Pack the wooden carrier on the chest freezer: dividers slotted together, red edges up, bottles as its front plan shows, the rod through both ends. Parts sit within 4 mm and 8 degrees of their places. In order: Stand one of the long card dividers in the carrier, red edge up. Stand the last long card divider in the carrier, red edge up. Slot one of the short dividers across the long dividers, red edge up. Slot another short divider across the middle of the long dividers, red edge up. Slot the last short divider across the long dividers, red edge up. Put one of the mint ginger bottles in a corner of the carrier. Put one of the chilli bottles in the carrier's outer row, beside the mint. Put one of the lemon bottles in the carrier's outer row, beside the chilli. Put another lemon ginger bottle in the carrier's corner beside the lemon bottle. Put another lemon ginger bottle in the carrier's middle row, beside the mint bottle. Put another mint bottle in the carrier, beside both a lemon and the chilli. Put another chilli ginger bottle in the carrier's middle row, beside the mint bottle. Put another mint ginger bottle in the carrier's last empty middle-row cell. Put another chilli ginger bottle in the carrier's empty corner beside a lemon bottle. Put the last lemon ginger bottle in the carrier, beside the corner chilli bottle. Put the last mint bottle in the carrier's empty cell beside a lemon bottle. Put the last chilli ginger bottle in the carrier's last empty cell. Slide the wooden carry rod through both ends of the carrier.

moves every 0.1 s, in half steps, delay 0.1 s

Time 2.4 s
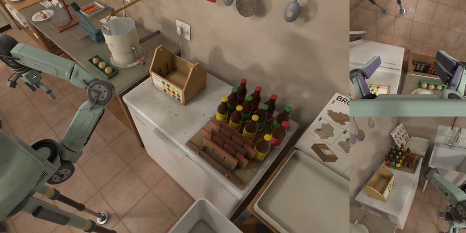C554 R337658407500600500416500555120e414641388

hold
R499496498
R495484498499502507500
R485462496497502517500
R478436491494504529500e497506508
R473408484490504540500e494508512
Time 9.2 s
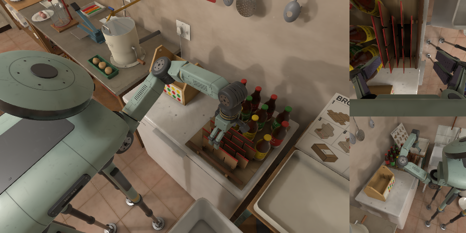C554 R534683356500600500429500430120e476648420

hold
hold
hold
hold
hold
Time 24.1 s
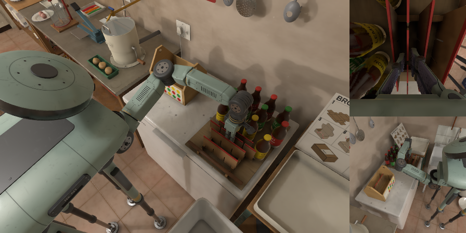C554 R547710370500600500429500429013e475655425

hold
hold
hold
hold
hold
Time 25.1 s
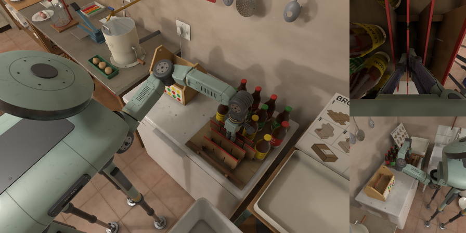C554 R547710370500600500429500430001e475656425

R500418500
R498412501
R494416505
R488426512
R474448530500502500500
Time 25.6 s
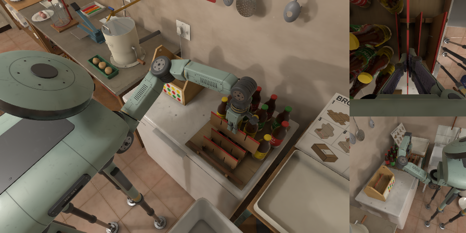C554 R546691370500600500429500430001e474647422

R459468548500504500500
R440482570500508500500
R428488583499508503500
R423488590499508503500
R423484590501508502500
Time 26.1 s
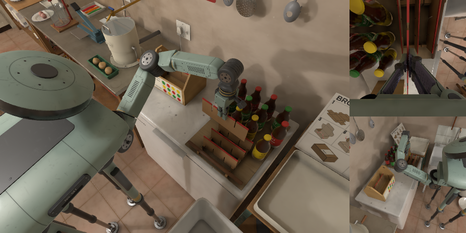C554 R534682384501600500426500433001e460645430

R425484589501508502500
R425488589501508502500
R424490591501508502500
R426490591501510502500
R426488592501510502500
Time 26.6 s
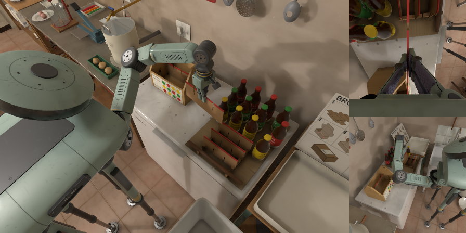C554 R514678408501600500421501439001e436648442

R429490593501510502500e409502510
R432492594501510502500e412496502
R432492599501510502500e416492496
R438496598500510500500e426496493
R438498602500510500500e435500493
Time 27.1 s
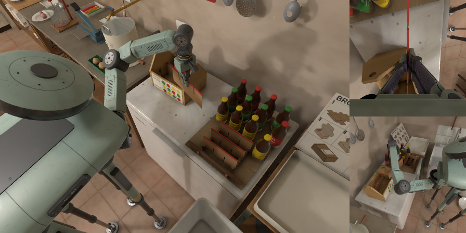C554 R496676432500600500416500446001e414650445

R435498601501512502500e436492486
R436496594501512502500e445494486
R442498592503510501500e459506493
R457504587502508499500e475512499
R483516577e494496496
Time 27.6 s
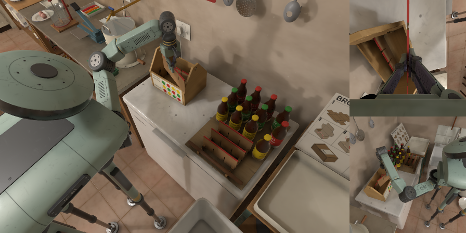C554 R479675458500600500411500455001e398650442

R505524566501500502500e513490498
R518530551503496501500e520500506
R521532534502496499500e518510509
R515522517
R507508506
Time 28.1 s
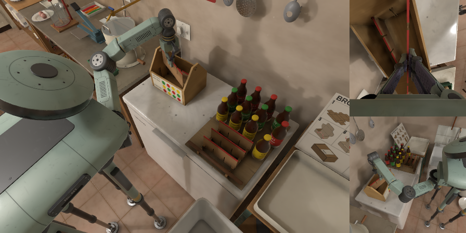C554 R479681474499600500411499455001e400651443

hold
hold
R500502500500492500500
R501502502500484500500
R501504502500476500500
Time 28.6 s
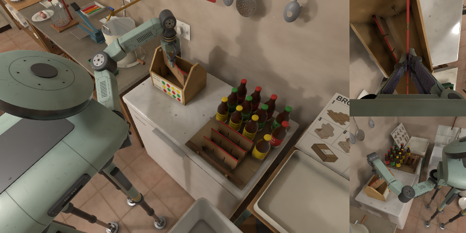C554 R480682475500600500412500453001e401651443

R500504500500472500500
R498506501500470500500
R498506501500470500500
R500504500499476498500
R500504500499482498500
